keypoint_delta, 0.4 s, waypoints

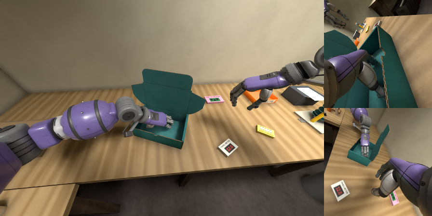R 311 291 297, 0 100 0, -87 0 49, 36, tips 15 22 124, 21 73 125, 4 72 125, -13 73 122. L -15 459 312, 2 94 34, -100 2 -1, 96, tips 15 12 123, 21 -104 125, 4 -106 126, -13 -107 122. Base. Head 0 46. Camera 475, 0 72 69, 100 0 0

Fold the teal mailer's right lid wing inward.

R500500500504500498496500502t500500500i499499500 L505505505493499490491499512t500500500i500499500m500500500r500501500 B500500500 E500500
